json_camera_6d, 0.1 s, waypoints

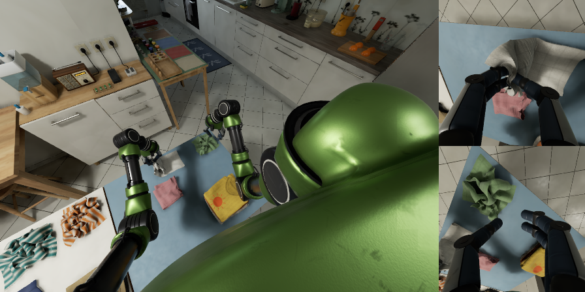R -26 -57 826, 0 53 85, 97 19 -12, 31, tips 0 -25 146, 12 24 147, -12 23 147. L -366 84 809, -19 61 77, 80 -36 48, 0, tips 0 6 143, 12 -7 145, -12 -7 145. Base. Camera 1649, 0 -53 -85
{"right": {"position": [-0.026, -0.057, 0.826], "rotation": [0.222, -0.829, 0.513, 0.975, 0.188, -0.119], "gripper": 0.031, "thumb": [0.000, -0.025, 0.146], "index": [0.012, 0.024, 0.147], "middle": [-0.012, 0.023, 0.147]}, "left": {"position": [-0.366, 0.084, 0.809], "rotation": [-0.567, -0.708, 0.421, 0.801, -0.356, 0.481], "gripper": 0.000, "thumb": [0.000, 0.006, 0.143], "index": [0.012, -0.007, 0.145], "middle": [-0.012, -0.007, 0.145]}, "base": [0.000, 0.000, 0.000]}

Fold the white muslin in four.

{"right": {"position": [-0.027, -0.057, 0.826], "rotation": [0.222, -0.829, 0.513, 0.975, 0.188, -0.119], "gripper": 0.031, "thumb": [0.000, -0.024, 0.146], "index": [0.012, 0.024, 0.147], "middle": [-0.012, 0.024, 0.147]}, "left": {"position": [-0.355, 0.077, 0.811], "rotation": [-0.564, -0.713, 0.416, 0.794, -0.331, 0.510], "gripper": 0.000, "thumb": [0.000, 0.001, 0.141], "index": [0.012, -0.002, 0.143], "middle": [-0.012, -0.002, 0.143]}, "base": [-0.001, 0.000, 0.000]}
